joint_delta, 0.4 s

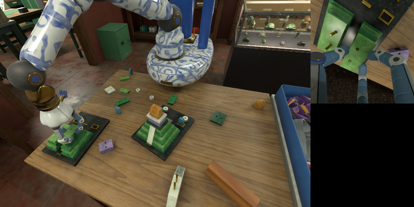R joints 29 56 18 70 -21 56 -98, 611 -200 888, 0 -4 -100, -2 100 -4, 34, tips 0 -36 147, 15 11 144, -17 11 144. Torso joints 571. Base. Camera 777 231 1318, -65 -31 -69, -37 93 -7

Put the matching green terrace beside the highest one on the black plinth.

R498510498499498491502485t500518494i501487497m497490499
